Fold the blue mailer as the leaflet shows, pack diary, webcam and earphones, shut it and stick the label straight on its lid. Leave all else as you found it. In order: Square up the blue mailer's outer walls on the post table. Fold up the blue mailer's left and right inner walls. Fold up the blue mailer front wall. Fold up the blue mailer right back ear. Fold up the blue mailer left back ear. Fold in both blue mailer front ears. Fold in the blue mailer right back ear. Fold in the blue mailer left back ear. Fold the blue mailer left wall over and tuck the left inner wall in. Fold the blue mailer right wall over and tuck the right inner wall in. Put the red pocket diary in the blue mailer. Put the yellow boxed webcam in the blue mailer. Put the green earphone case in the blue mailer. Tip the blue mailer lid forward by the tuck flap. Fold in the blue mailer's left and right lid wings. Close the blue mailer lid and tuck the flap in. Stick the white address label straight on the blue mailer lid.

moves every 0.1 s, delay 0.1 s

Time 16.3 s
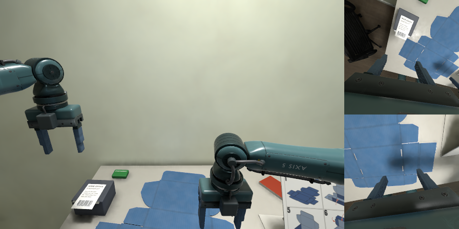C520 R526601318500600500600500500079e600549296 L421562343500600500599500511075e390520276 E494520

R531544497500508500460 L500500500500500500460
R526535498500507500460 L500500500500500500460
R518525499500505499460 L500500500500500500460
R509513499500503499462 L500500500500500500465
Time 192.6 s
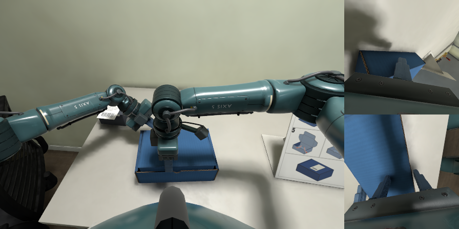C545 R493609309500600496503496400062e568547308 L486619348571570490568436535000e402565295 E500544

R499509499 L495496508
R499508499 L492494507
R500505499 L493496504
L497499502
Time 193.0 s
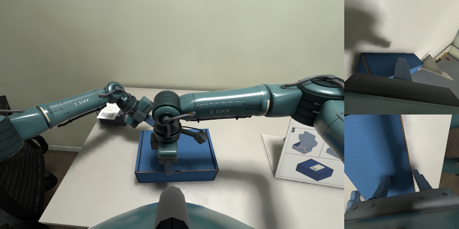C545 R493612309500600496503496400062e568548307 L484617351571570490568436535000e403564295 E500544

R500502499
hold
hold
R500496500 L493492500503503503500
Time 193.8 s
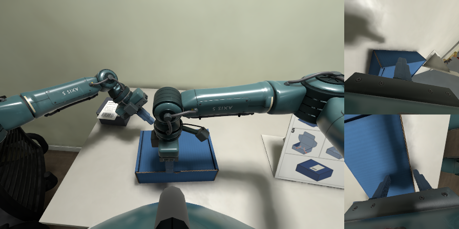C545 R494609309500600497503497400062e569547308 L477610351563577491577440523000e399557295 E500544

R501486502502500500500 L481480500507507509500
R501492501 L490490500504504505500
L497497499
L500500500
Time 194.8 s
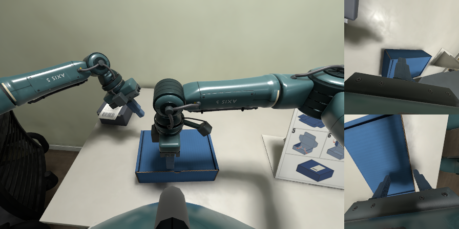C545 R494604310500600500503500400062e570543307 L469600351551586494586450507000e395548295 E500544

B490486545
B487482557
B486479565
B486478568
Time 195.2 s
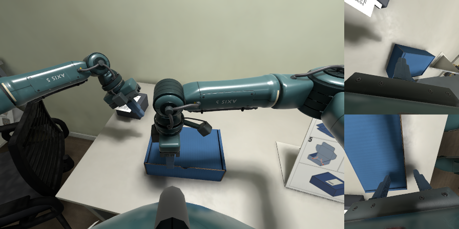C545 R494604310500600500503500400062e570544308 L469600351551586494586450507000e395548294 E500544

B486479567
B487481562
B488483554
B491487542
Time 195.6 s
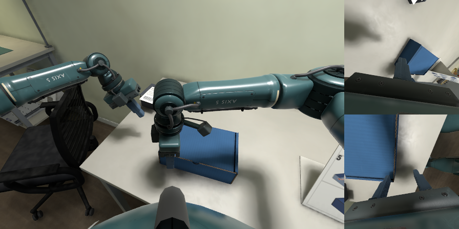C545 R494604310500600500503500400062e570544307 L469600351551586494586450507000e396548298 E500544

B494491527
B498496512
hold
hold
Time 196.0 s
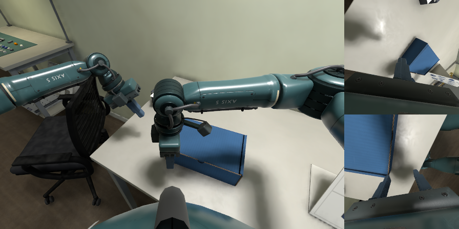C545 R494604310500600500503500400062e569544308 L469600351551586494586450507000e395548295 E500544

hold
hold
L501500503494492497524
L501500507487483494500
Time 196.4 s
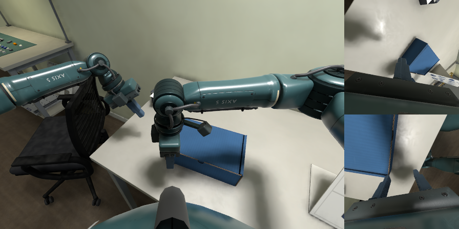C545 R494604310500600500503500400062e569544308 L469600351551586494586450507000e395548295 E500544

L502500510480475492500
L503500512475468491500
L502500514472465491500
L501499515470465491500
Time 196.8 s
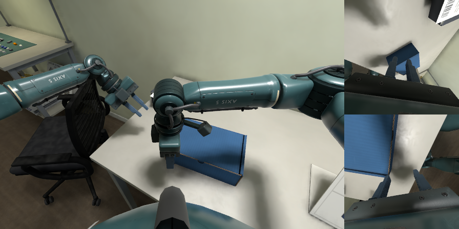C545 R494604310500600500503500400062e569544308 L470600356565576492565451559024e396551295 E500544

L502499515470465491500
L502500515470465492500
L501500515469465493500
L501500516469466493500e500500500
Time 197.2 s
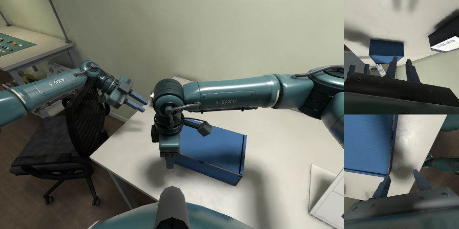C545 R494604310500600500503500400062e569544308 L470600362577563498516484597024e398555295 E500544

L500501516469466493500
L500501516469465493500
L499501515469465492500
L499501515470465492500
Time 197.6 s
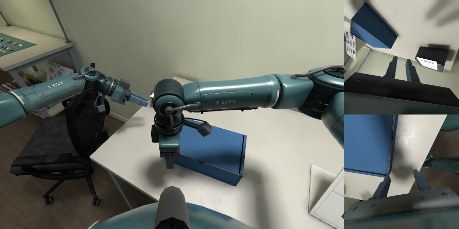C545 R494604310500600500503500400062e569544308 L470600369582556512466531588024e397555295 E500544

L499501516470465492500
L499501517471464491500
L499502516472463490500e496484501
L498502515473464489500
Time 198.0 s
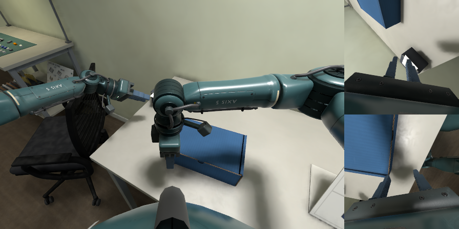C545 R494604310500600500503500400062e569544308 L470601377578555532437568537024e395553294 E500544

L497502516474463488500
L497503515475463489500
L497502512480470491500
L497501509487478493500
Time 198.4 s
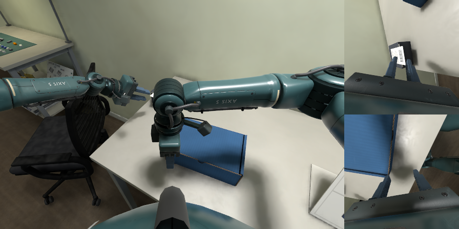C545 R494604310500600500503500400062e569543308 L469602383566557548445581481024e396542296 E500544

L498502505493488496500
hold
L500500500
L501500500500500500500
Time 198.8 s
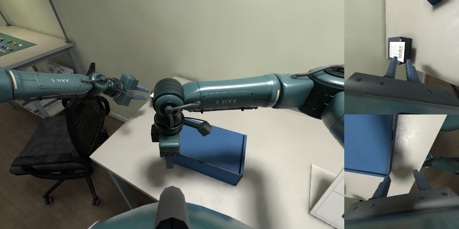C545 R494604310500600500503500400062e569543308 L468602385560559554456581460024e399536298 E500544

hold
L501501500
L507504500501504496500
L515507500504507492500
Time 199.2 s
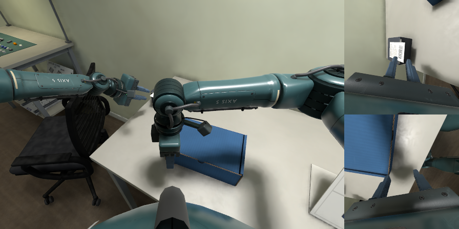C545 R494604310500600500503500400062e569543308 L469602385561558554457581461024e399536298 E500544

L517511502508508486500e499557491
L517511505512507482500e507567489
L509512508515501481500
L501511511516495482500
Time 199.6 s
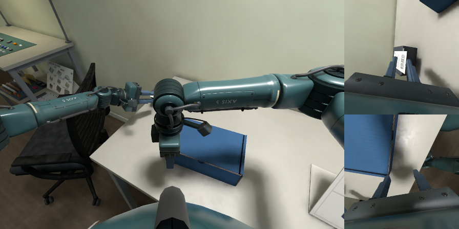C545 R494604310500600500503500400062e569543308 L476607387577536553473593476024e400559295 E500544

L495510513514490487500
L495509513511489491500
L502506513507493495500
L509504512
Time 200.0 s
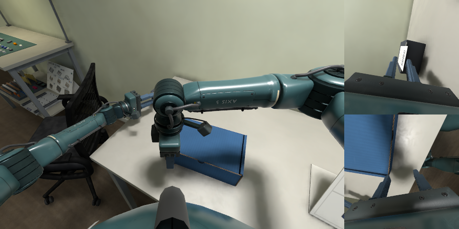C545 R494604310500600500503500400062e569543308 L475612391574513566491599491024e408582287 E500544

L510501509
L507500506
L504499503
hold
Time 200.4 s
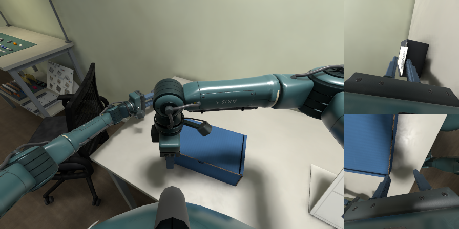C545 R494604310500600500503500400062e569543308 L478613395573510568493599493024e415584290 E500544

hold
hold
L500500500500500500494
hold
L500500500500500500494
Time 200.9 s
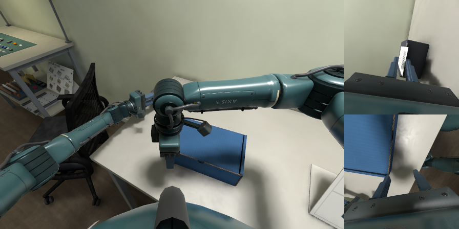C545 R494604310500600500503500400062e569543308 L478613395573510568492599493019e416584290 E500544

hold
L500500500500500500496
hold
L500500500500500500497
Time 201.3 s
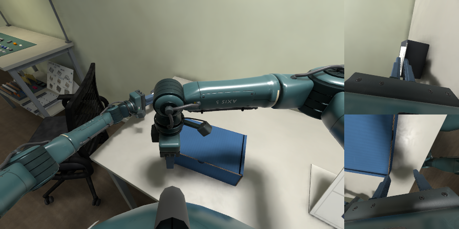C545 R494604310500600500503500400062e569543308 L478613395573510568492599493008e416584290 E500544

hold
hold
hold
hold
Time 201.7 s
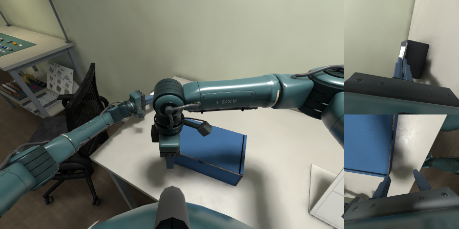C545 R494604310500600500503500400062e569543308 L478613395573510568492599493001e416584290 E500544

R500500500500500500460 L499497499
R500500500500500500460 L498491497
R500500500500500500460 L496480495
R500500500500500500460 L496469492
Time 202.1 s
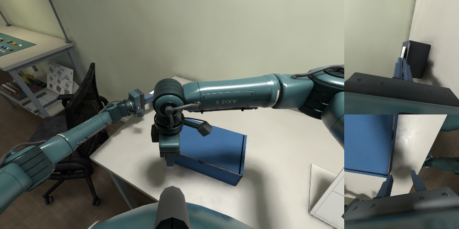C545 R494604310500600500503500400048e569543308 L478611394573510568492599493000e414583289 E500544

R500500500500500500461 L499462488499500501500
L506461482
L522468472500500503500
R502500501500499500500 L537479463500500505500
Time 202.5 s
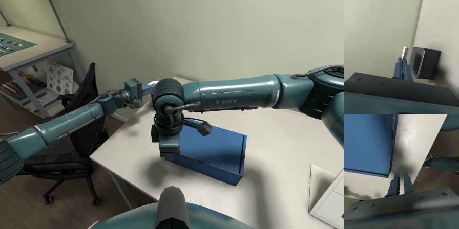C545 R494604310500600500503500400007e570544308 L479594388572512568491599492000e401575288 E500544

R511498505501494501500 L542484457500500505500
R522495510502487501500 L542487455501500504500
R534492516503479502500 L541490453501499502500
R543491520503473502500 L539493452501498501500
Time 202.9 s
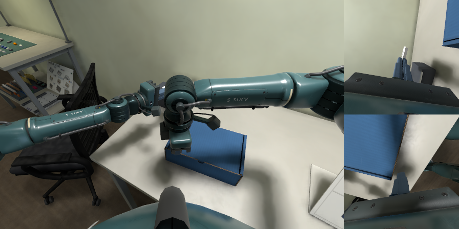C545 R501602313499600502517502402000e575543306 L497587369571516569484598493000e396566290 E500544

R547490521504471503500 L537497451502498501500
R548490522504470503500 L535501450502498500500
R548490522504470502500 L533506449501497498500
R547490521504470502500 L531510449500496497500
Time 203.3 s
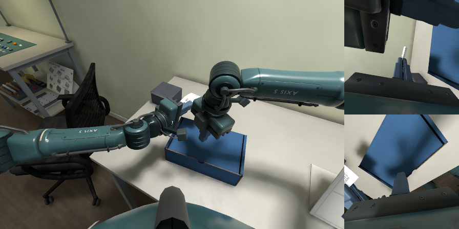C545 R522598323492600506558509419000e595540297 L514586347568515572484599495000e402570292 E500544

R548490521504470502500 L528514449500495495500
R546490521504472502500 L524516451499494495500
R537492517503476502500 L518515460498494495500
R526495512502483501500 L512512472499496496500e519522486
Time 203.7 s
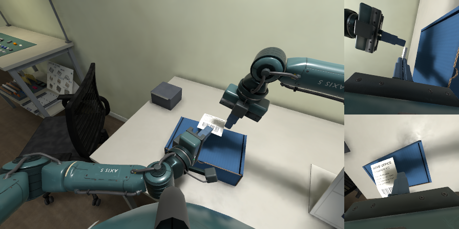C545 R542593332486599507586516451000e610539285 L526593325563512577491599492000e414587286 E500544

R514498506501491500500 L506507485
hold
L500501500
R499500500
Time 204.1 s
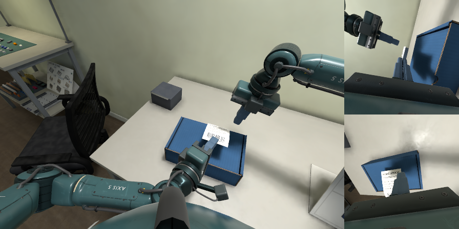C545 R548593335484598507591517462000e613539281 L528595319561510578493599492000e419593282 E500544

R499500500
R497503501 L499503500
R494506501499499499500 L499505500500499500500
R490510501499499497500 L499509500
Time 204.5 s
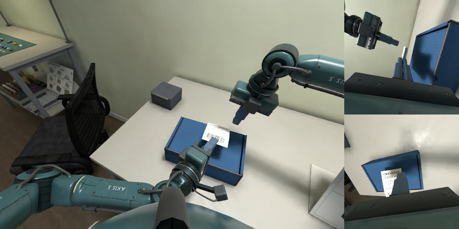C545 R547593335484599507591517462000e613539282 L528596319561511578493599492000e419594282 E500544

R488512501499499496500 L499511500
R486513502499500497500e486501514 L499512500
R486513503499500497500e487500513 L499512500500499500500
R487513504499499496500 L499512500
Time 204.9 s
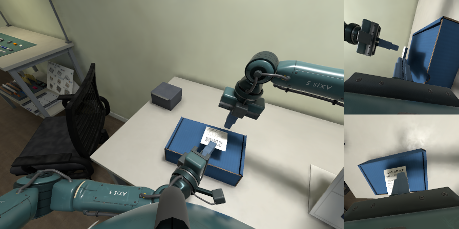C545 R541599335489599505592512462000e608541287 L527602319560510579493599492000e419596280 E500544

R487511505498500496500 L500512500
R489508504498500497500 L500509500
R492506503499500498500 L500506500
R496503501 L500503500
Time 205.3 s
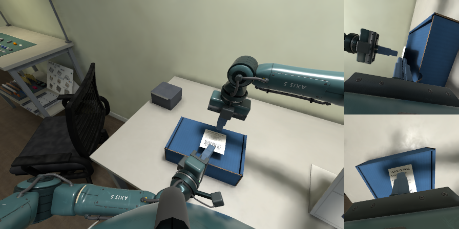C545 R536603337495600502593506463000e601541293 L527605319560510579494599492000e419597278 E500544

hold
hold
hold
L498500502500505500500
L497500503500508500500
